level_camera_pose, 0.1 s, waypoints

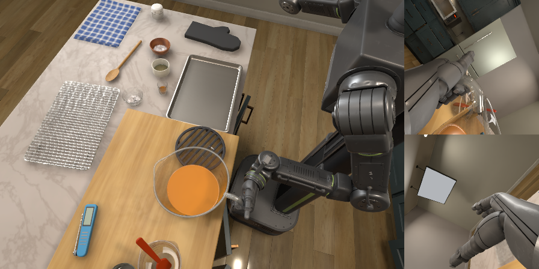R 45 295 769, -48 -17 -86, -88 13 47, 81, tips 13 -10 103, 18 89 104, 3 90 105, -11 90 102, -24 88 86. L 101 665 156, -95 -21 -25, -24 -7 97, 0, tips 51 -82 67, 17 -30 52, 4 -36 44, -10 -37 47, -24 -36 43. Camera 881, 5 87 49, 100 -6 0
R511574442452483414412513547081t500500500i500500500m500500500r500500500l500500500 L525666289405479475476493597000t500500500i500500500m500500500r500500500l500500500

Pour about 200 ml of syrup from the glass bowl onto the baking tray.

R511574443452483414412513547081 L525663291406476475477489597000t498499500i501494497m500498500r500499498l500500499
